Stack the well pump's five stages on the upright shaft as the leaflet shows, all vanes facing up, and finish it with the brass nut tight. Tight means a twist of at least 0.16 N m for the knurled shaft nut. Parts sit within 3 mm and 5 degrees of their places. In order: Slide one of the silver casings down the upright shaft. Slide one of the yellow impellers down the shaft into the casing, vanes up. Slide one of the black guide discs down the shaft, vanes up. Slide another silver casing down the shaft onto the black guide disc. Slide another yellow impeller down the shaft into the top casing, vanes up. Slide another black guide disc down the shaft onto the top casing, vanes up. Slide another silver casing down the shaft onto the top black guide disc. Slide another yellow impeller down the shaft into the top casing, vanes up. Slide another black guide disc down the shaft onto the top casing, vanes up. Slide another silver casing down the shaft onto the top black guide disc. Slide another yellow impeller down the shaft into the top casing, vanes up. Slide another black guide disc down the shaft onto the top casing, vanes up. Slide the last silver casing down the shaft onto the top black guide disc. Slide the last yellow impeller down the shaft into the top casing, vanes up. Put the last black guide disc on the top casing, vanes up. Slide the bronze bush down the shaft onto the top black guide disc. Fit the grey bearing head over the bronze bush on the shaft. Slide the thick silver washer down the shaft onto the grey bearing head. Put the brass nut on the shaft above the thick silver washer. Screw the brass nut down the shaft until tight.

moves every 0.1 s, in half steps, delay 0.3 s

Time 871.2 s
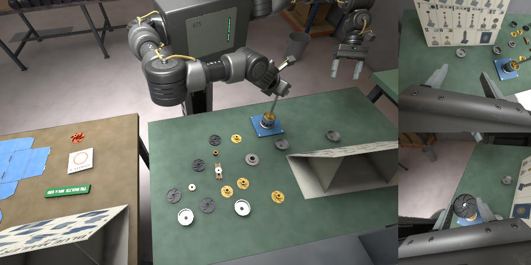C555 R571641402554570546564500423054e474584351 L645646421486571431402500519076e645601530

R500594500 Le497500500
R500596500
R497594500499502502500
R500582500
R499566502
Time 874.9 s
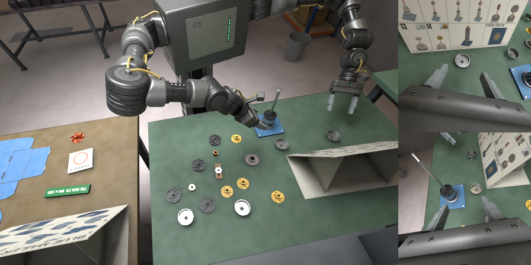C555 R548654373570571513519500402076e444581346 L643676394483571432403500524076e653598498

R423452421500536500500e412466519 L499520492
R420454424499536502500e414466523
R418454427499536502500e419468526 L498498499
R413454429500536500500e418472531
R412454433500536500500
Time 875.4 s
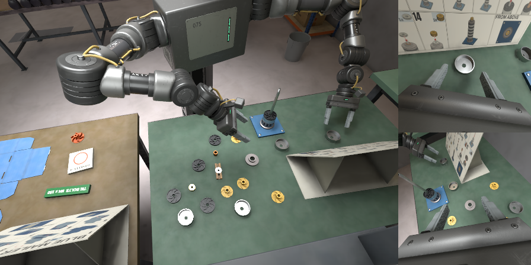C555 R529642353570570491488500401076e422572349 L643685389483571432403500524076e654601489

R408454435500536500500
R406454438500534503500
R405454443502532501500
R402452446500532500500e429484545
R400454449499532502500
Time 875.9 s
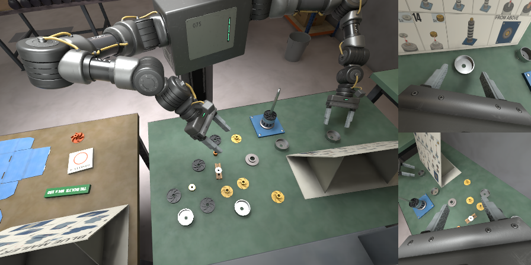C555 R507631336564570470458500409076e401567358 L643685388483571432403500524076e654601489

R397454452499532502500
R399456456499534502500
R401456457500536500500
R408460461502536501500e464492535
R424468469502536501500e483484524
